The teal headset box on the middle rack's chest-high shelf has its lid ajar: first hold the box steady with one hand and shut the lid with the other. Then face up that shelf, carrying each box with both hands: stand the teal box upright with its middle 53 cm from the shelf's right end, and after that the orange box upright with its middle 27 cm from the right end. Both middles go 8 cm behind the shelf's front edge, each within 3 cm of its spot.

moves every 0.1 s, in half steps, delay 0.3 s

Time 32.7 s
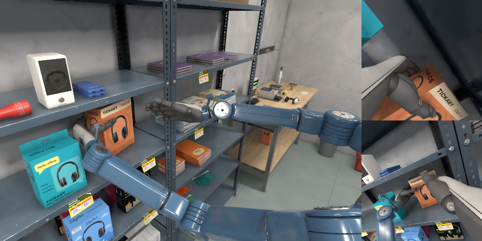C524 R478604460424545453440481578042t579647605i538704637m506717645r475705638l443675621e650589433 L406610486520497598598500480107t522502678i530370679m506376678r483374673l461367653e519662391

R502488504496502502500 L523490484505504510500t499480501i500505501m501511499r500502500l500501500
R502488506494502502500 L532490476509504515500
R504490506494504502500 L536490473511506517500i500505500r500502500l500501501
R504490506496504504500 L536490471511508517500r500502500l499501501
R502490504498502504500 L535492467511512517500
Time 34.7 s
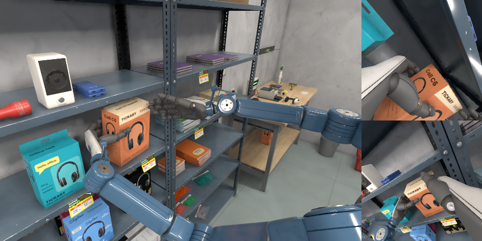C524 R482596459423536447441492580042t579647605i538704637m506718645r475705638l443675621e654588435 L429609469540492591591513461101t521499678i530376679m506378678r482378673l461374655e522677378

R502494500 L508498503492504493500
L504498500
R502496496 Lt500481500i499502500r500502500l499497499
Rm500499500 L504498498500502498500
hold
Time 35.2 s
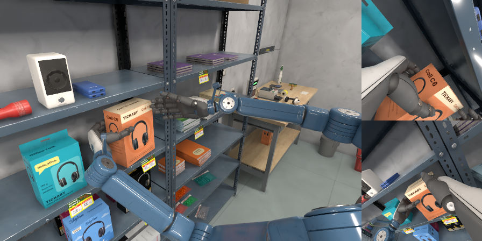C524 R483594461422532446442496581042t579647605i538704637m506718645r475705638l443675621e655588436 L432610470542497591591501458101t521499678i530376679m506378678r482378673l461374655e522676378

Rm499500498
L502496498500502500500
Rm499500500
Rm500502498
hold
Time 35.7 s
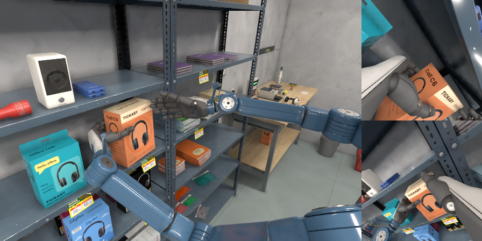C524 R483594461422532446442496581042t579647605i538704637m507717645r475705638l443675621e655588436 L432610470542497591591501458101t522499677i530376679m506378678r482378673l461373655e522676378

R508496497498500502500m500501500 L504496496500500500500t499489501i500501500m500507499r500501500l500499500
R520496498m500501500 L504498496500500498500t500498500i500501500m500501500r500501500
R526500498496502502500m500499502 Lt500501500i500499500m500499500r500499500
R518504501490504501500
R504508504486506501500 L502494494500498500500t500500501i500498500m500499500r500498500l500499500
